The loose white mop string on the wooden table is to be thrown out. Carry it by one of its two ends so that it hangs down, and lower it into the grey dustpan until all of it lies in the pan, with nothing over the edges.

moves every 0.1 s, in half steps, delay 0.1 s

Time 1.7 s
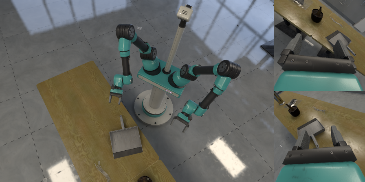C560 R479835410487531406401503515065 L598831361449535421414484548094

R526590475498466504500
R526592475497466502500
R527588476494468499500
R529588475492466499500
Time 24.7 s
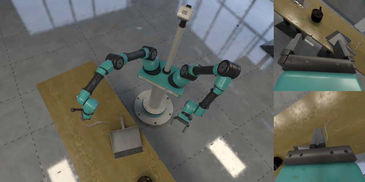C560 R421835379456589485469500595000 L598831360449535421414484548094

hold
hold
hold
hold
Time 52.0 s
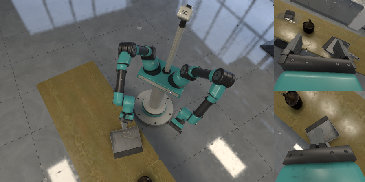C560 R501824357490573432401499514000 L581828349438519424422495563094

R495602494521494501500
R493604495520494500500
R492600493517496499500
R491598495513498497500
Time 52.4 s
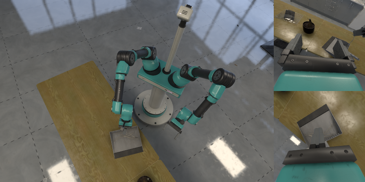C560 R500850356493584446400497508000 L581828349438519424422495563094

R491590495510500497500
R489586496509502495500
R493576495508502497500
R495566497506502498500
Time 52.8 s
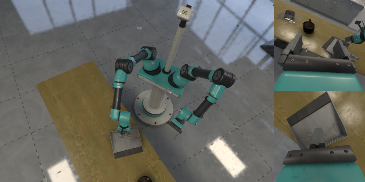C560 R498867355495588453400498508000 L581828349438519424422495563094

R495560497504502499500
R495552497504502499500
R496548498503502498500
R496540498502502499500
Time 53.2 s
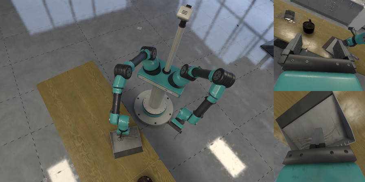C560 R497881354495590457400499509000 L581828349438519424422495563094

R496530498502502499500
R499520498
R497508500
hold
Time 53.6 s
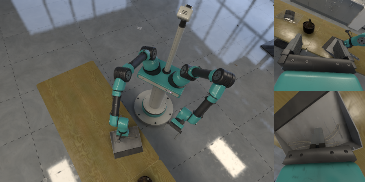C560 R496888353496591458401500510000 L581828349438519424422495563094

R500500500
hold
R500500500500500500530
hold
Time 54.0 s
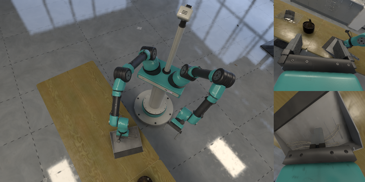C560 R496888353496591458401500510002 L581828349438519424422495563094

hold
hold
hold
hold
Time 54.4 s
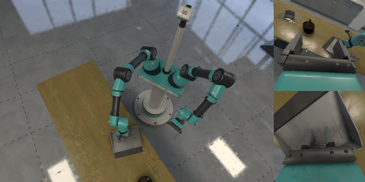C560 R496888353496591458401500510030 L581828349438519424422495563094

hold
R500490500
R501476502
R501454504
R501434507
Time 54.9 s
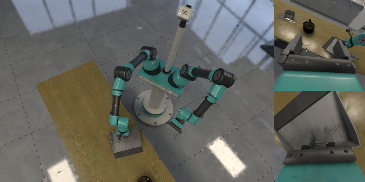C560 R496884354496591458401500510030 L581828349438519424422495563094

R500416516
R495408526500502500524
R489412544498508501500
R481422560496512501540
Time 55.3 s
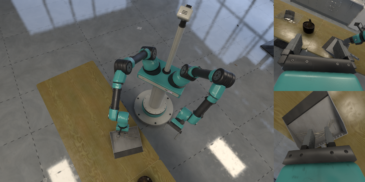C560 R495866358495590457401500512036 L581828349438519424422495563094

R475434573496514501540
R473442582496516501540
R474446584496514501535
R473448582496514501500
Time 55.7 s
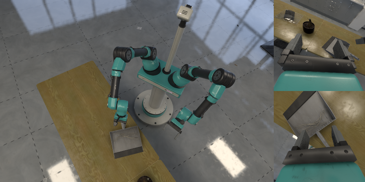C560 R489850377489588454403500524076 L581828349438519424422495563094

R475454575496514501500
R478458566497512502500
R484470548498508501500
R489482529500504500500
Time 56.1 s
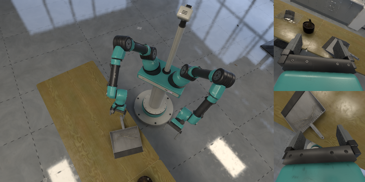C560 R485842390484587453405500532093 L581828349438519424422495563094

R494492512500502500500
R498498504
hold
hold
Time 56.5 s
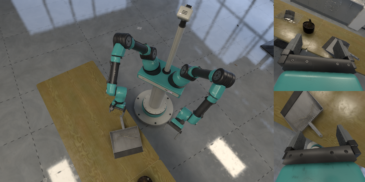C560 R484840393483587453406500533093 L581828349438519424422495563094

hold
hold
hold
hold
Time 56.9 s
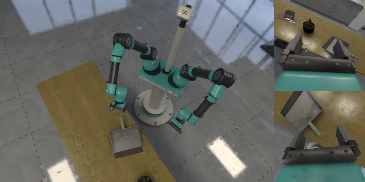C560 R484840393483587453406500533093 L581828349438519424422495563094

hold
hold
hold
hold
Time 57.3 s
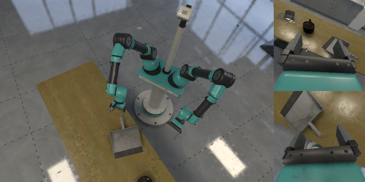C560 R484840393483587453406500533093 L581828349438519424422495563094

done
